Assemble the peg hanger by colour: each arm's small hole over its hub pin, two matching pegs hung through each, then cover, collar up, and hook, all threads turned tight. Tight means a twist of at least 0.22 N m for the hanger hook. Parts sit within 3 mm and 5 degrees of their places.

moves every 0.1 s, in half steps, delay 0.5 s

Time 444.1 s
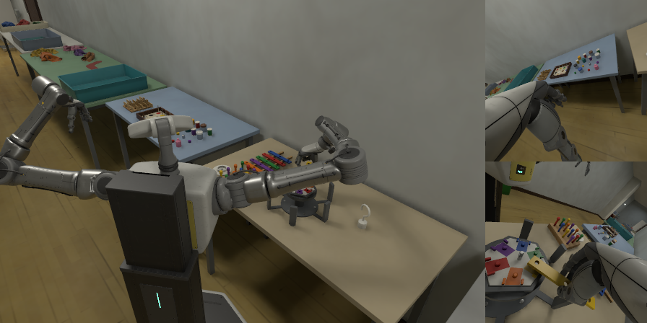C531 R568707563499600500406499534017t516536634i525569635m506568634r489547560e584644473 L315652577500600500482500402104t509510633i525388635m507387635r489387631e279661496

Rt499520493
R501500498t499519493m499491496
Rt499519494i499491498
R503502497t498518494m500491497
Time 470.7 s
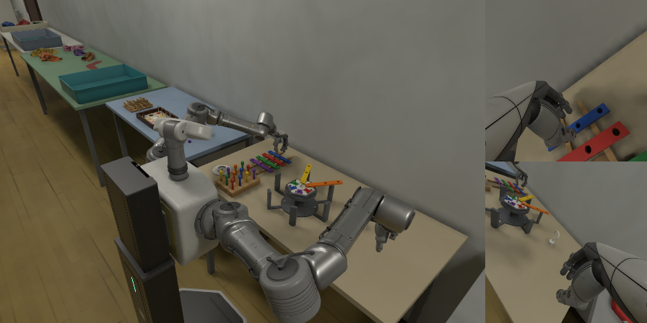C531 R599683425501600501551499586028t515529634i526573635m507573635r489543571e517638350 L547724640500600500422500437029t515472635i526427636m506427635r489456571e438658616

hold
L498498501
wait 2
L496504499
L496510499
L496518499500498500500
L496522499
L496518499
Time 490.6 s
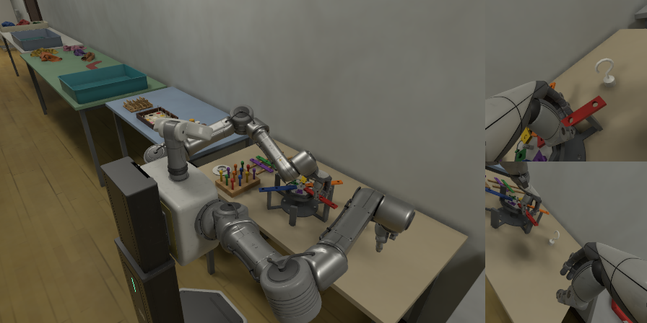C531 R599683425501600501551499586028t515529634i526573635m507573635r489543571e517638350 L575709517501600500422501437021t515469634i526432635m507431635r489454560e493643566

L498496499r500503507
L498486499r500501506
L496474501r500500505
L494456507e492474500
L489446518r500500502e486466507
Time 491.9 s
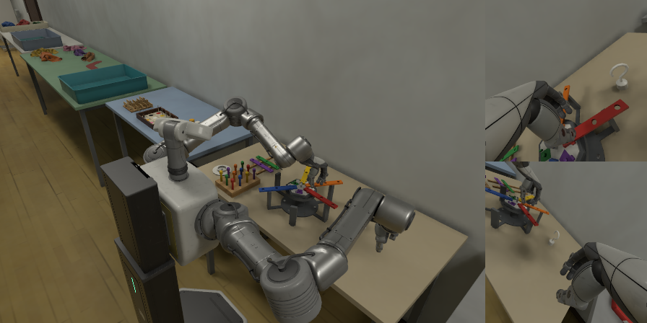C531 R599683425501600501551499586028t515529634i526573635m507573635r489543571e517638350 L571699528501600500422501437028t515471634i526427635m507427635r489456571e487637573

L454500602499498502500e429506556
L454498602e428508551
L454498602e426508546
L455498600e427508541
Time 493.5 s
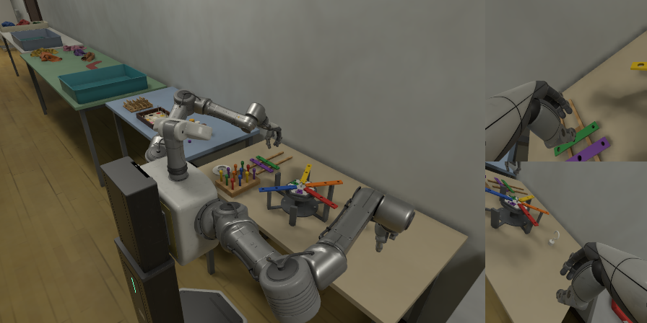C531 R599683425501600501551499586028t515529634i526573635m507573635r489543571e517638350 L533701616500600500422500437028t515471634i526427635m507427635r489456572e425642616

L498550499
L498532499e508516502
L498514499e506502500
hold
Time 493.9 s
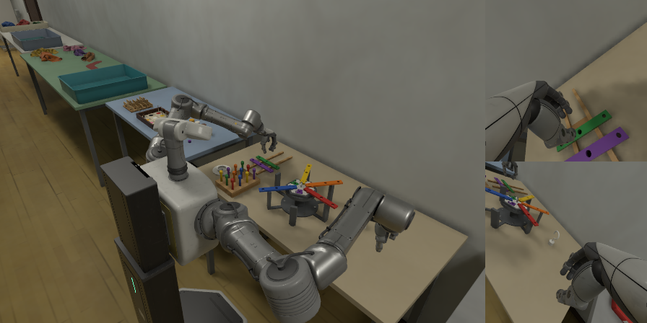C531 R599683425501600501551499586028t515529634i526573635m507573635r489543571e517638350 L528716625500600500423499436028t515471634i526427635m507427635r489456572e420649618

hold
hold
L498504499
L498512499
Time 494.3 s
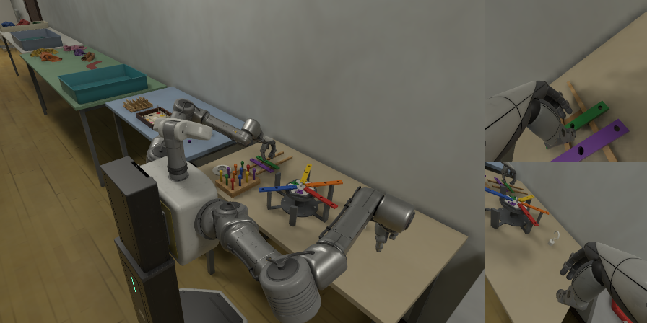C531 R599683425501600501551499586028t515529634i526573635m507573635r489543571e517638350 L528726625500600500423500436028t515471634i526427635m507427635r489456572e421655619

L498518499
L498520499
L498518499
L498514499
L498506499
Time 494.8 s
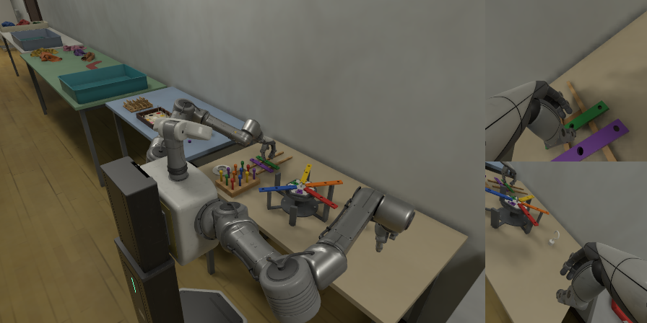C531 R599683425501600501551499586028t515529634i526573635m507573635r489543571e517638350 L528726625500600500423500436028t515471634i526427635m507427635r489456572e421655619

hold
hold
Lt500498500i500503500m500503500
Lt501496500i500504500m500505500
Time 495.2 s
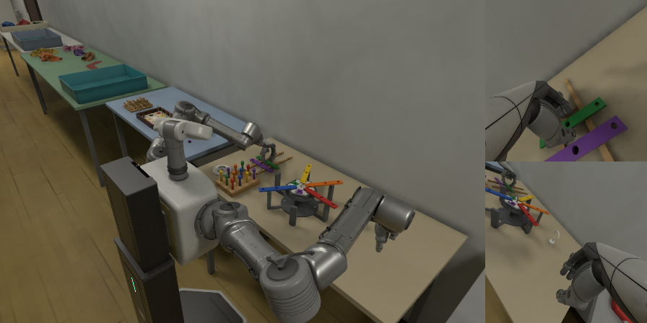C531 R599683425501600501551499586028t515529634i526573635m507573635r489543571e517638350 L528731625500600500423500436028t515471634i526427635m507427635r489456572e422658619

Li500504500
Lt500497500i500504500m500503500
Lt500501500i499500500m500501500
Lt501487496i499505498m499506497r500500498
Lt503474491i498511496m499512495r500500497
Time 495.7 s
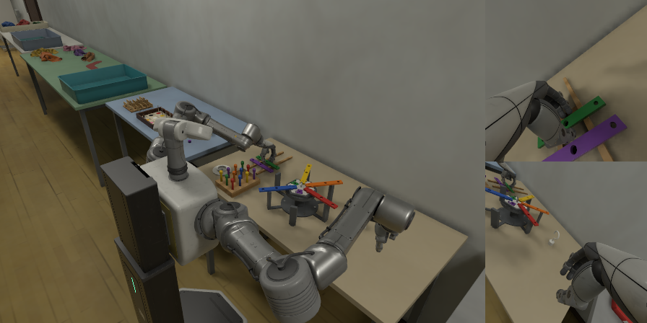C531 R599683425501600501551499586028t515529634i526573635m507573635r489543571e517638350 L529732625500600500423500436027t515471634i526428635m507428635r489456572e422659619

Lt503470488i498514495m499514494r500500497
L498494499t502473489i498514495r500500497
L498484499t502473490i498515495r500500497
L498466499t502475490i498514495r500500497
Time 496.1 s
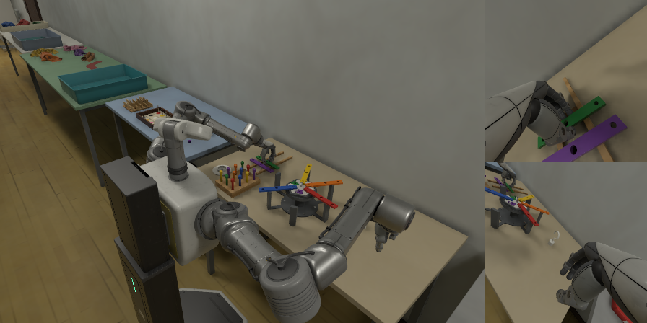C531 R599683425501600501551499586028t515529634i526573635m507573635r489543571e517638350 L529732625500600500423500436021t515469634i526432635m507432635r489456572e422659619

L496444501t502477492i498513496m500512495r500500497
L497422497t501479493i498511497m500511496r500499497
L501406490500502500500t501481494i498510497m499510496r500499497e496448491
L502404476t501483494i498509497m499509496r500499497e503446488
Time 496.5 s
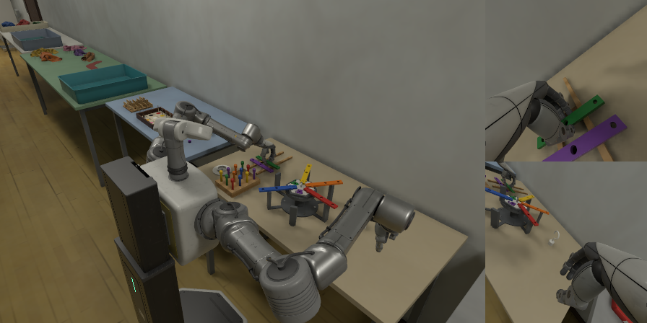C531 R599683425501600501551499586028t515529634i526573635m507573635r489543571e517638350 L529731625500600500423500436016t516465633i526432635m506433635r489456568e422659619

L506412456t500485496i499508498m499508497e512452487
L512430433t500486496i499507498m500507497r500499498e522464487
L517454413t500486496r499498499e535472486
L518476403500502500500t500486496e543480487
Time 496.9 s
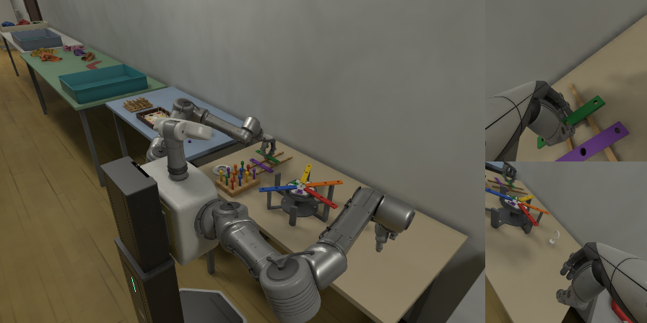C531 R599683425501600501551499586028t515529634i526573635m507573635r489543571e517638350 L528720625500600500423500436017t516466633i526433635m507433635r489456564e420653619

L519490399t500487496m500506498e549490488
L519496399t500487496e556488484
L519498399t500487496
L517500397t500487496
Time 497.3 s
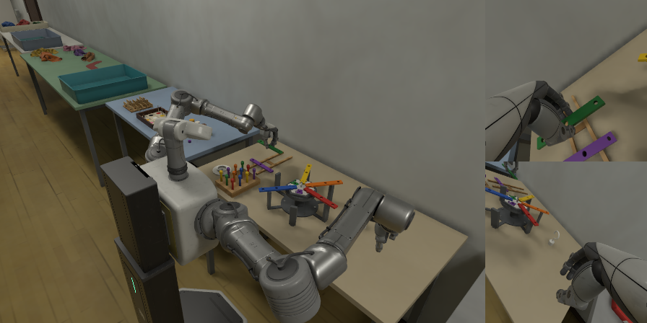C531 R599683425501600501551499586028t515529634i526573635m507573635r489543571e517638350 L530702616500600500422500437017t516467634i525433635m506433635r489455561e422642616

L517498397500502500500t499487496
L518498401t499487496
L516500409t499487496e565488468
L512510425t499487496e555494471
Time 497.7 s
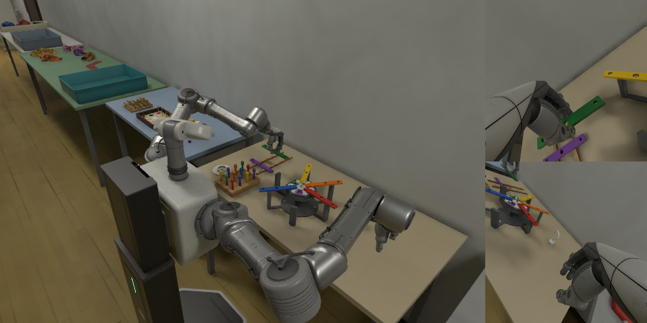C531 R599683425501600501551499586028t515529634i526573635m507573635r489543571e517638350 L535698594500600500422500437017t516466634i525433635m507433635r488453560e432639613

L508524448498502499500t499487496e543510480
L504530470t499487496
L499528489t499487496
L496518499t499487496
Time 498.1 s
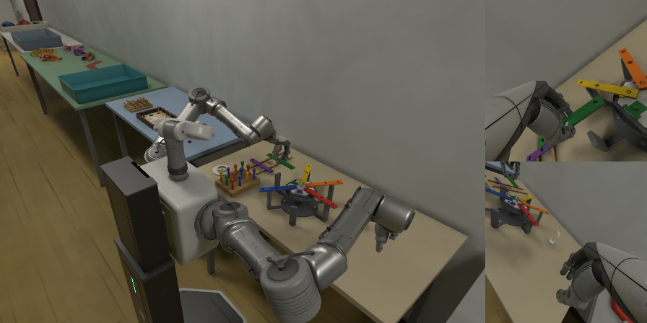C531 R599683425501600500551499586028t515529634i526573635m507573635r489543571e517638350 L540698571500600501422501438017t516466634i525433635m507433635r488453560e446637608

L496508501t499487496
L498500499t499487496
Lt499487496m499507497
Lt499487496
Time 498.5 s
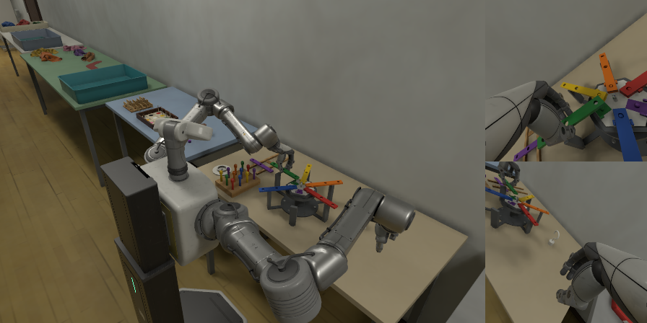C531 R599683425501600501551499586028t515529634i526573635m507573635r489543571e517638350 L542703559500600500421500439017t516466634i525433635m507433635r488453560e456638603

L498500501500498500500t499487496
L496504501501496498500t499486496
L496506499t499486496
L498506499t499486495
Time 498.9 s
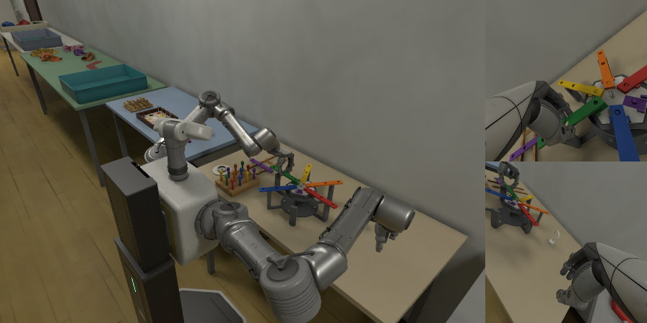C531 R599683425501600501551499586028t515529634i526573635m507573635r489543571e517638350 L542706559500600500421500439017t516466634i525433635m507433635r488453560e456639604

L496506499t499486496
Lt498486496
L494502498t499484495i499508497m500508497
L494500498t498484495
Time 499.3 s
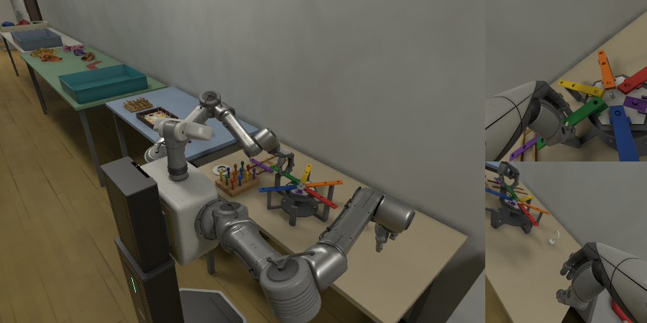C531 R599683425501600501551499586028t515529634i526573635m507573635r489543571e517638350 L542706559501600500422501437017t516467634i525433635m506433635r488453560e457640604

L496500499t499483495i499509498
Lt499482495i499509498m500509497
L499502502t499482494
Lt498483495i499508497m499508497
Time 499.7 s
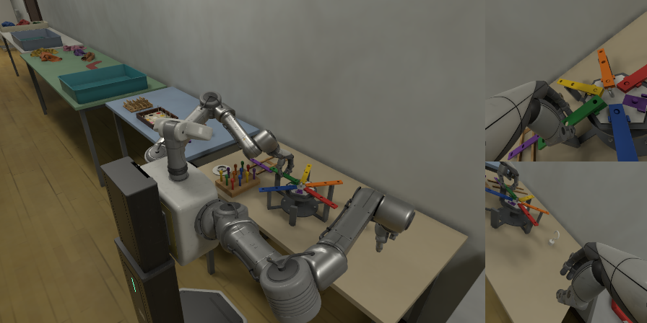C531 R599683425501600501551499586028t515529634i526573635m507573635r489543571e517638350 L542708558501600500422501437017t516467634i525433635m506433635r488453560e457641604

L499502502502502501500t498486496i499507498m499507497
L499502502502504501500t498488496i499506498m499506497
L498502501501504498500t497489497i500505499
L498500501t497490497m500505498
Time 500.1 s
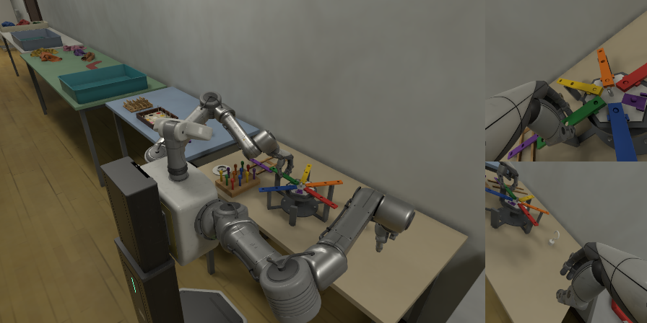C531 R599683425501600501551499586028t515529634i526573635m507573635r489543571e517638350 L542708558501600500422501437017t516466634i525433635m507433635r488453560e457641604

Lt497489497
Lt497489497i499505498
Lt497489497
Lt497490497i499504498
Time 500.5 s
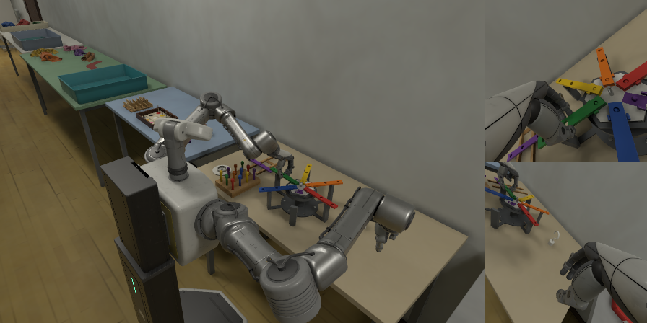C531 R599683425501600501551499586028t515529634i526573635m507573635r489543571e517638350 L542709559501600501421501439017t516467634i525433635m507433635r488453560e457642604

Lt497489497
Lt499494499i500502500m500503499
Lt500500501i500500501m500501500
Lt500501500m500499500
Li500499500
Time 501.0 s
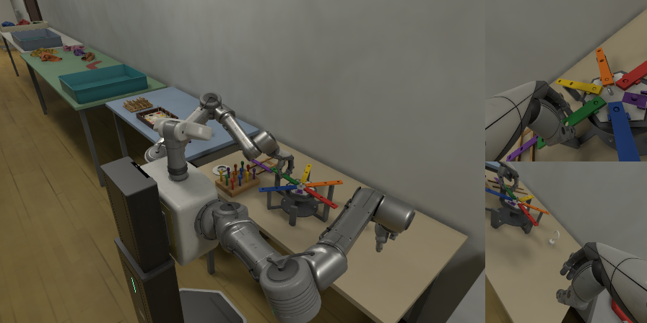C531 R599683425501600501551499586028t515529634i526573635m507573635r489543571e517638350 L543709559501600501421502439018t516467634i526433635m507433635r488453560e457642604

Lt500500499i500499499m500499499
Lt500501500i500498500m500498500
Lt499504500i500496500m500496500
Li500497500
Lt500501500i500497500m500497500r500502504
Lr500501505
L498492499t500499500r501501506
L496482499r501501506
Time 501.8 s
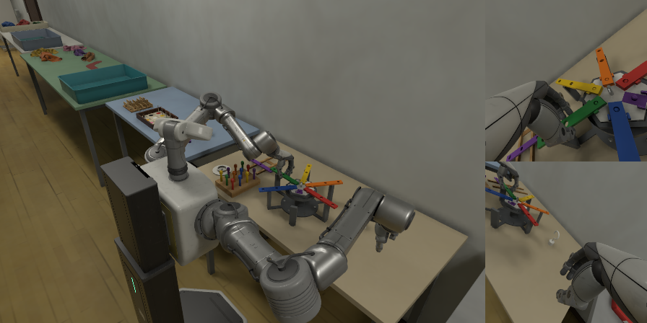C531 R599683425501600501551499586028t515529634i526573635m507573635r489543571e517638350 L543709559501600501421502439022t515469634i526431635m507431635r488453560e457642604

L496462501
L498440501r500502504
L493420504r500501502e480448490
L482408512e464440495
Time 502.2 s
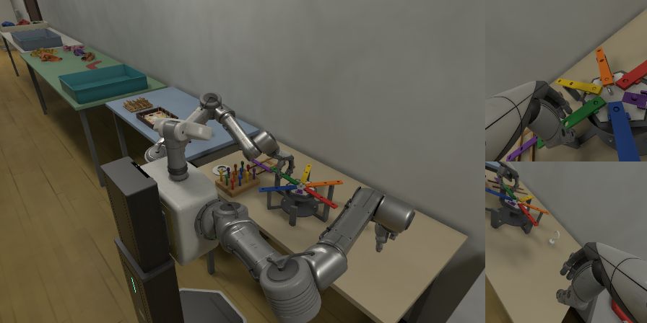C531 R599683425501600501551499586028t515529634i526573635m507573635r489543571e517638350 L543709559501600501421502439028t515472634i526428636m507427635r488455564e457642604

L464414526
L443436543499500502500
L427460557
L418480567
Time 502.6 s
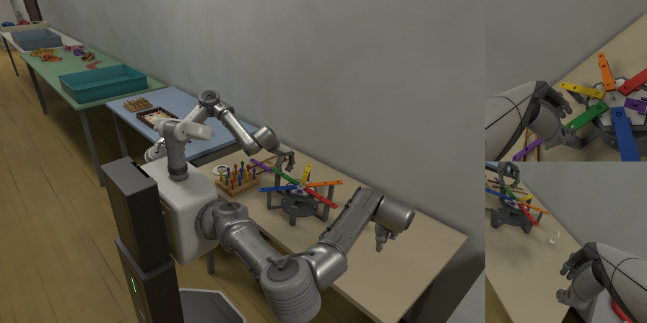C531 R599683425501600501551499586028t515529634i526573635m507573635r489543571e517638350 L543701559502600501421502439028t515472634i526427636m507427635r489456570e455638603

L414490568e391504529
L412494567e389506522
L412494567e386510515
L414494566e386512509
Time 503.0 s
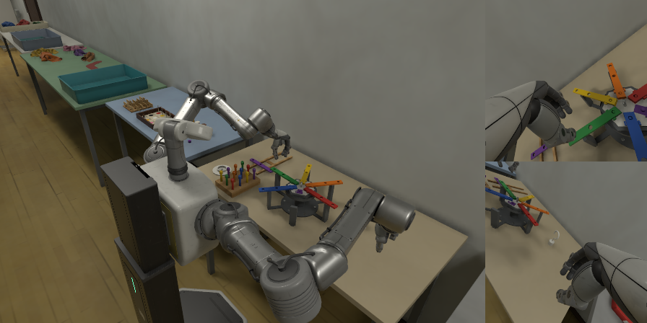C531 R599683425501600501551499586028t515529634i526573635m507573635r489543571e517638350 L535684564501600501421502439028t515472634i526427636m507427635r489457571e443627605

L414494568499500502500
L414492568
L412492567
L412492567
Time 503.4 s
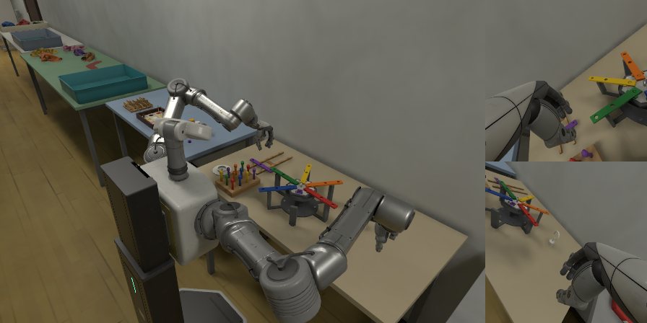C531 R599683425501600501551499586028t515529634i526573635m507573635r489543571e517638350 L517681579501600501421501439028t515472634i526427636m507427635r489457571e419628611

L414492568
L414494568
L414494568
L414492568
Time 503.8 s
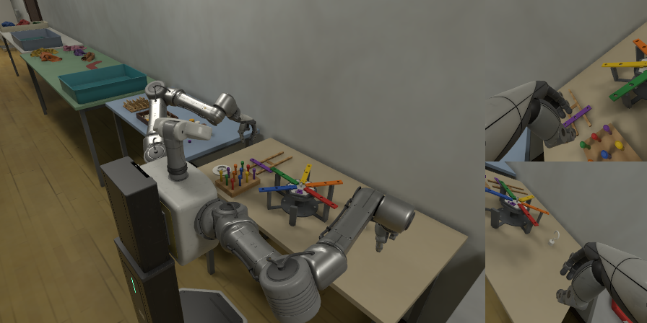C531 R599683425501600501551499586028t515529634i526573635m507573635r489543571e517638350 L498680593501600500420501440028t515472634i526427636m507427635r489457571e393631611

L414492568
L414492566
L414492566
L414492566
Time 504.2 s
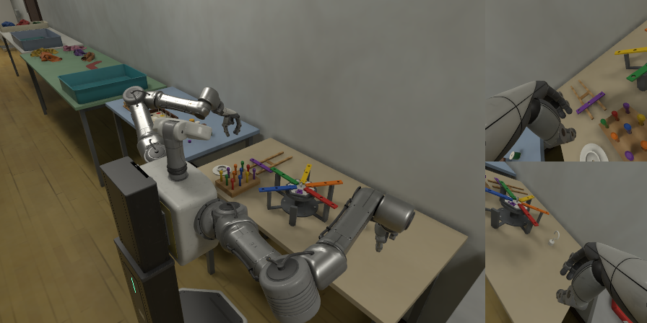C531 R599683425501600501551499586028t515529634i526573635m507573635r489543571e517638350 L479679608501600500420501440028t515472634i526427636m507427635r489457571e369636604

L419494561499500502500e463514469
L430494554e473516478
L445494541
L464496526
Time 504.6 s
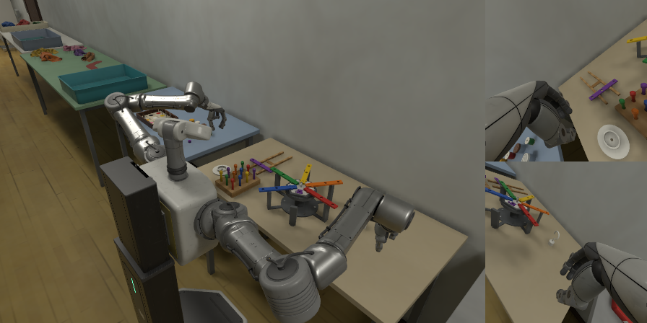C531 R599683425501600501551499586028t515529634i526573635m507573635r489543571e517638350 L460677623501600500420501440028t515472634i526427636m507427635r489457571e352639594

L480498513
hold
hold
hold
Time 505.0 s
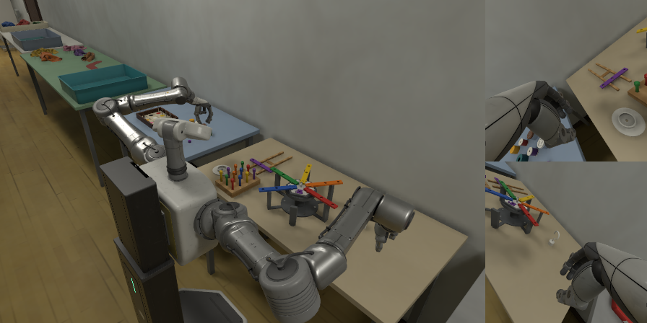C531 R599683425501600501551499586028t515529634i526573635m507573635r489543571e517638350 L443676637501600499420500440028t515472634i526427636m507427635r489457571e343642587

hold
hold
hold
L501498498
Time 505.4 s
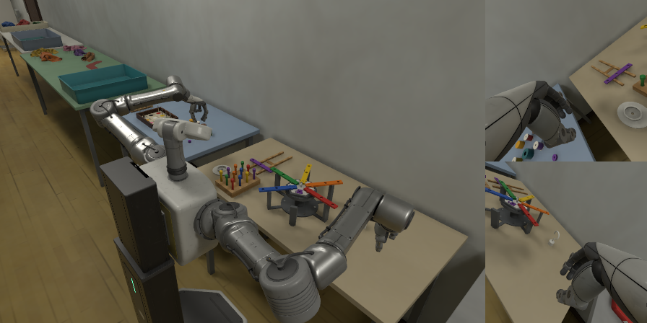C531 R599683425501600501551499586028t515529634i526573635m507573635r489543571e517638350 L438676641500600500420500440028t515472634i526427636m507427635r489457571e341643585

hold
hold
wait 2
R501498504
R507500512501500502500
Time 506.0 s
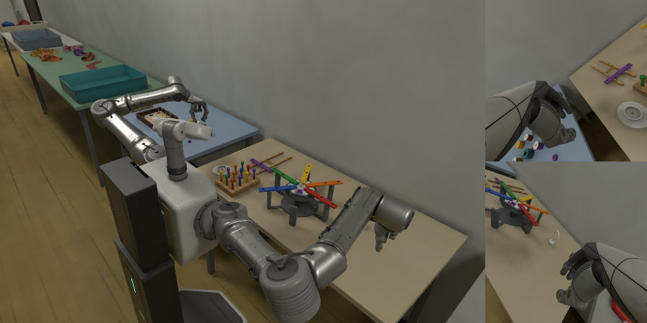C531 R599683425501600500551499586028t515529634i526573635m507573635r489543571e517638350 L438676640500600500420500440028t515472634i526427636m507427635r489457571e341643585

R513500522
R516500533503500505500
R520500543502502507500
R523500554502502507500
R526498567502500507500
R529498576502502509500
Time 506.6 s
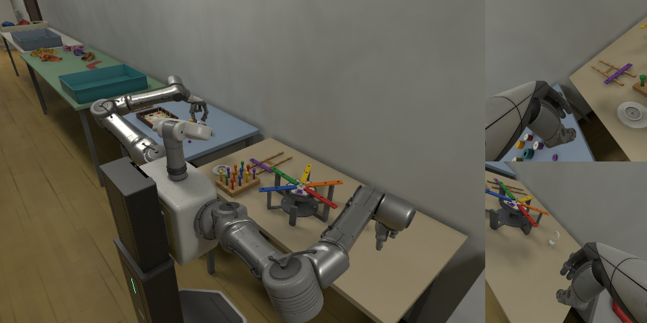C531 R600683427500600501551499586028t515529634i526573635m507573635r489543571e519638351 L438676640500600500420500440028t515472634i526427636m507427635r489457571e341643585

R528498588502502509500
R525498600502502509500
R522496611501502511500e582504572
R519494623499504510500
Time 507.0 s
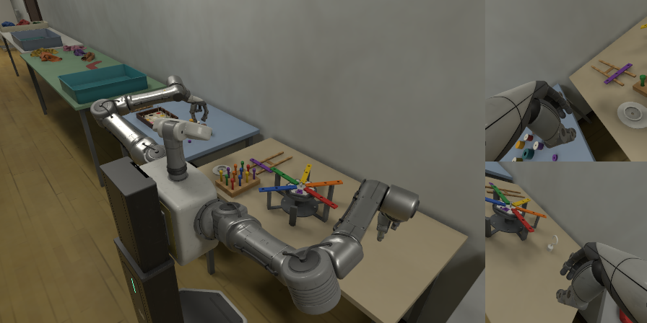C531 R605684438495600502552501586028t515529634i526573635m507573635r489543571e529638356 L438676640500600500420500440028t515472634i526427636m507427635r489457571e341643585

R513488636498504508500
R503492644498504508500e574494609
R493490651498504508500e566488619
R482486659497506505500e557486627
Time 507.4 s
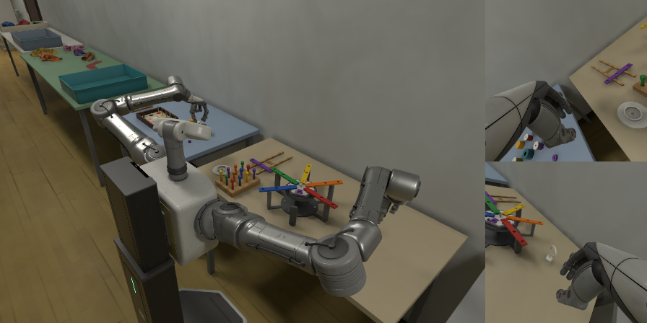C531 R610684459487599503553504585028t515529634i526573635m507573635r489543571e546640367 L438676640500600500420500440028t515472634i526427636m507427635r489457571e341643585

R473486663495506503500e548486637
R460486665495506503500e535484646
R447488668496508501500e520480650
R435486665494508498500
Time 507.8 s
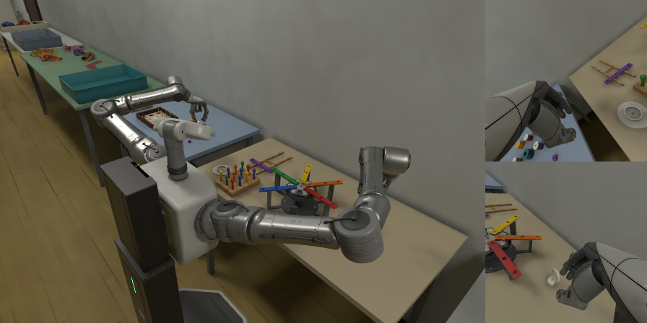C531 R613682489479598502554511583028t515529634i526573635m507573635r489543571e563639388 L438676640500600500420500440028t515472634i526427636m507427635r489457571e341643585

R422488659495508497500
R411490654495510495500e479482650
R404492648498510493500e463480645
R397494638498508491500e452482640
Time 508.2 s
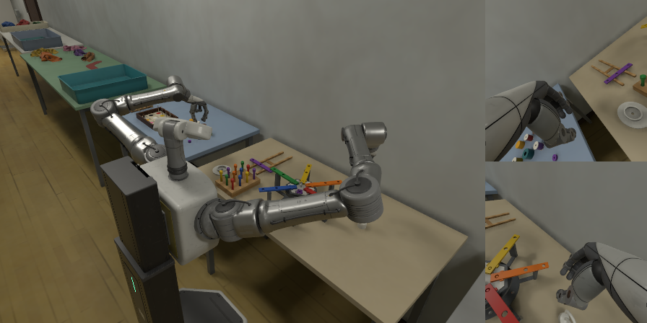C531 R605679526475597498557517580028t515529634i526573635m507573635r489543571e573636418 L438676641500600500420500440028t515472634i526427636m507427635r489457571e341643585

R392498626499508489500e444488632
R388500617499510489500e435494626
R387504604501510490500e428494613
R388506592503508488500e426496600
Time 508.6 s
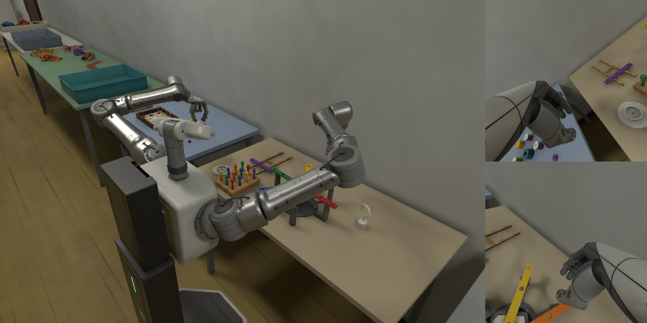C531 R588677561477597494563520575028t515529634i526573635m507573635r489543571e572631451 L438676641500600500420500440028t515472634i526427636m507427635r489457571e341643585

R391506581503506488500e424500589
R399508568503506488500e425504579
R405510560505506489500e428506570
R412512549505506489500
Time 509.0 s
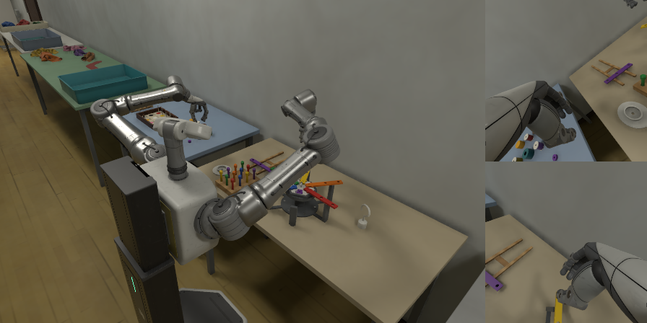C531 R564677589483598493569517570028t515529634i526573635m507573635r489543571e559628480 L438676641500600500420500440028t515472634i526427636m507427635r489457571e341643585

R421510539505504491500
R432510529504504493500
R444508524505504495500
R456508517503502495500
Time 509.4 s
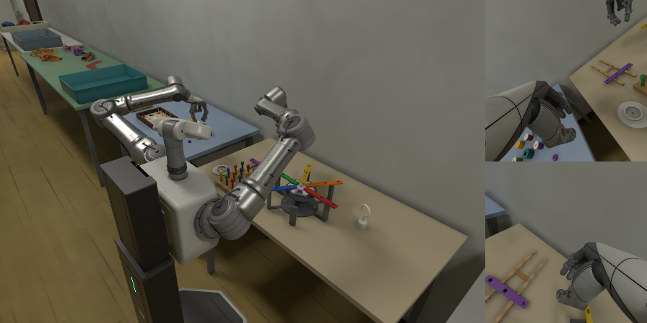C531 R541679607491600495574510566028t515529634i526573635m507573635r489543571e542627500 L438676641500600500420500440028t515472634i526427636m507427635r489457571e341643585

R470504511503500497500
R484500504502500499500
hold
R499498496
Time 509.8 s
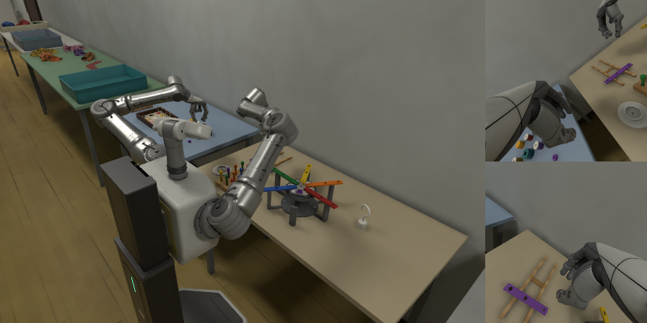C531 R525682616498600498577503564028t515529634i526573635m507573635r489543571e529628510 L438676641500600500420500440028t515472634i526427636m507427635r489457571e341643585

R499498496
hold
hold
hold
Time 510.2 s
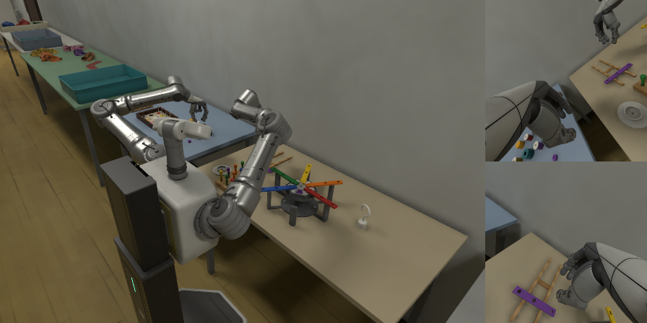C531 R519683618500600500577500563028t515529634i526573635m507573635r489543571e524629514 L438676641500600500420500440028t515472634i526427636m507427635r489457571e341643585

R502498494
R502498492
hold
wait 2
R499506498
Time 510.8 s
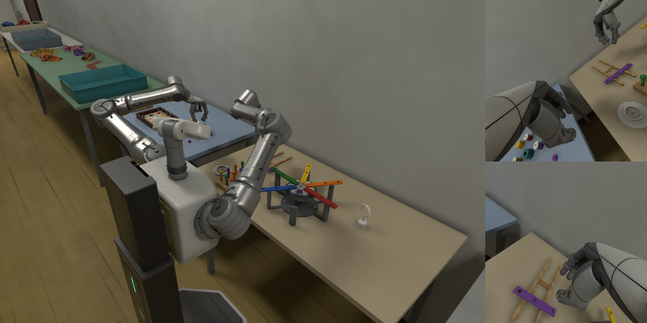C531 R519683618500600500577500563028t515529634i526573635m507573635r489543571e524629514 L438676641500600500420500440028t515472634i526427636m507427635r489457571e341643585

R499518498e494506507
R499536496
R497552495
R499568498
R499576498
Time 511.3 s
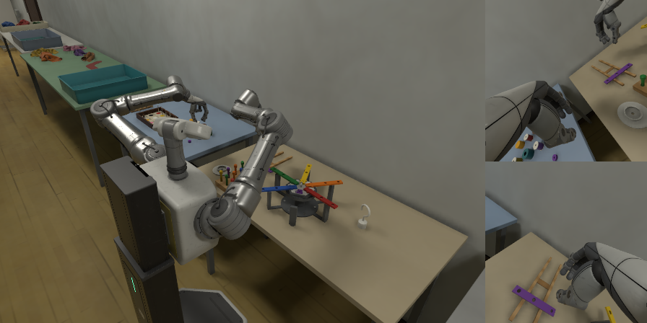C531 R520683618500600500577500563028t515529634i526573635m507573635r489543571e525629514 L438676641500600500420500440028t515472634i526427636m507427635r489457571e341643585

R499578496
R499574496e501538513
R499570498
R501564498
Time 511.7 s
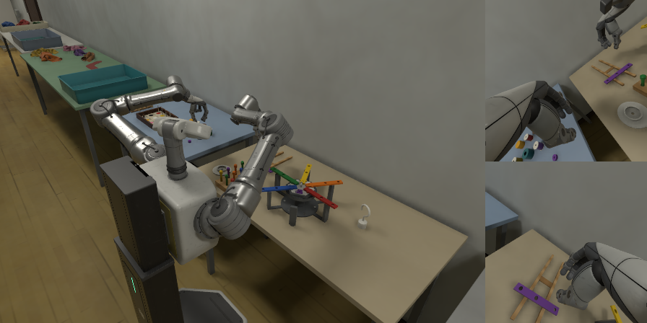C531 R519691618500600500577500563028t515529634i526573635m507573635r489543571e526632514 L438676641500600500420500440028t515472634i526427636m507427635r489457571e341643585

R501560496
R501554496
R499540498
R499524498
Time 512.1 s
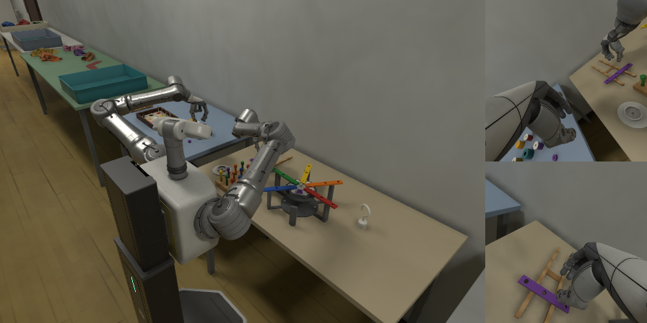C531 R519709618500600500577500563028t515529634i526573635m507573635r489543571e528640516 L438676641500600500420500440028t515472634i526427636m507427635r489457571e341643585

hold
R501500496
hold
hold
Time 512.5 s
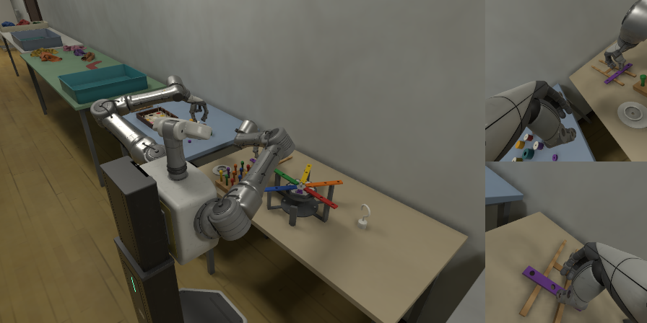C531 R519722618500600500577500563028t515529634i526573635m507573635r489543571e529648518 L438676641500600500420500440028t515472634i526427636m507427635r489457571e341643585

R501504496
R501510496e492506506
R501518498
R501520498501500498500
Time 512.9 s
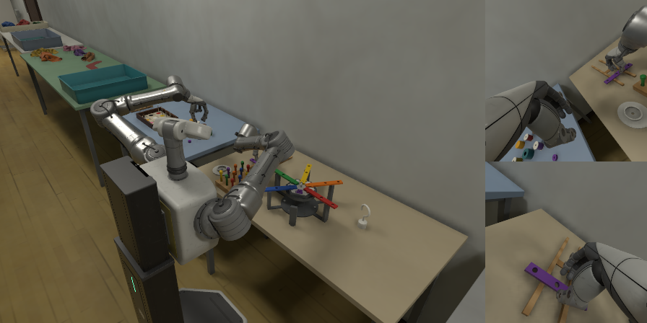C531 R519726618500600500577500563028t515529634i526573635m507573635r489543571e529650519 L438676641500600500420500440028t515472634i526427636m507427635r489457571e341643585

R499518496
R499512496
R499506498
R501500498
